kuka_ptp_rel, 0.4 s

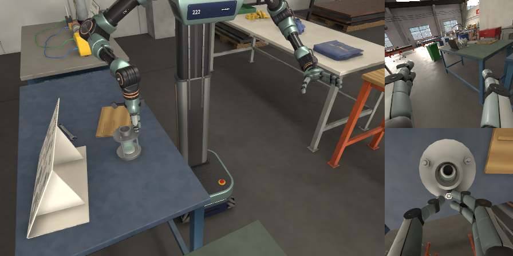R joints -26 53 113 47 -79 -152, 313 -416 135, 0 0 -100, -99 15 0, 10, tips 0 -16 147, 12 12 148, -12 10 146. L joints -31 47 95 3 30 110, 467 380 248, 91 -40 -7, -41 -87 -28, 126, tips 0 75 145, 12 -74 147, -12 -74 147. Torso joints 933. Base. Camera 1243 -519 808, -75 29 -60, 36 93 0

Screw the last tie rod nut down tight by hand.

R: PTP_REL {A1 1.33, A2 -2.12, A3 -1.51, A4 -1.16, A5 -0.92, A6 23.72}
R: GRIP(3.1)
R: SET_thumb({thumb_x 0.0, thumb_y 6.6, thumb_z -2.0})
R: SET_index({index_x 0.0, index_y -4.5, index_z -1.6})
L: PTP_REL {A1 0.06, A2 -0.06, A3 0.01, A4 -0.15, A5 -0.07, A6 0.09}
